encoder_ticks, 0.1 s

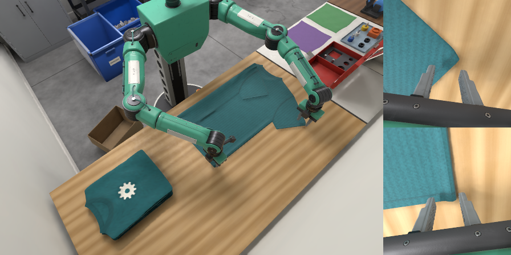R joints 88 30 -98 66 -88 81 -60, 741 -237 858, 1 0 -100, 99 11 1, 39. L joints 88 16 -105 30 102 -81 -71, 826 275 861, 0 0 -100, 100 9 0, 40. Torso joints 582. Base. Camera 1074 -505 1900, -46 23 -86, 55 83 -7
3051,2390,930,2797,1045,2965,1361,39,3055,2230,858,2392,3214,1128,1238,40,582,0,0,2048

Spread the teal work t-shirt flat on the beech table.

3045,2384,929,2784,1047,2967,1354,39,3044,2218,862,2358,3216,1120,1216,40,582,0,0,2048
